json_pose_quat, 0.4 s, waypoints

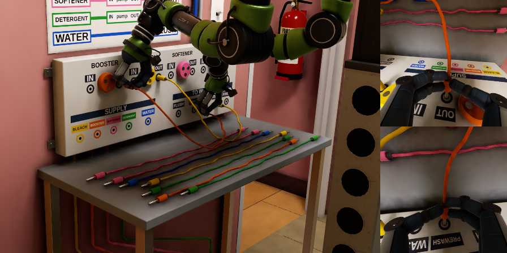R 537 -150 69, 26 12 -96, -9 99 10, 4, tips 0 -9 126, 12 12 130, -12 13 132. L 535 181 207, 24 -12 -96, 7 99 -10, 3, tips 0 17 126, 12 -2 131, -12 -4 133. Base. Camera -532 1157 530, 63 -72 -29, -75 -66 4
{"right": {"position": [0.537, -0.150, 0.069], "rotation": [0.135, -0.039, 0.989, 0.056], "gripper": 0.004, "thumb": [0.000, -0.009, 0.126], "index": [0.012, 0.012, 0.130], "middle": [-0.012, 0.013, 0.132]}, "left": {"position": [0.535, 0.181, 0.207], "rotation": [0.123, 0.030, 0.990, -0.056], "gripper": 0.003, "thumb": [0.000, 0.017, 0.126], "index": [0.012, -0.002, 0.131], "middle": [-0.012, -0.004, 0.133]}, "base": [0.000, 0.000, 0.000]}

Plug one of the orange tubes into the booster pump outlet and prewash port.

{"right": {"position": [0.561, -0.150, 0.071], "rotation": [0.135, -0.040, 0.988, 0.056], "gripper": 0.000, "thumb": [0.000, 0.005, 0.116], "index": [0.012, -0.002, 0.121], "middle": [-0.012, -0.003, 0.121]}, "left": {"position": [0.558, 0.181, 0.209], "rotation": [0.123, 0.026, 0.990, -0.056], "gripper": 0.000, "thumb": [0.000, 0.003, 0.118], "index": [0.012, 0.012, 0.121], "middle": [-0.012, 0.012, 0.120]}}
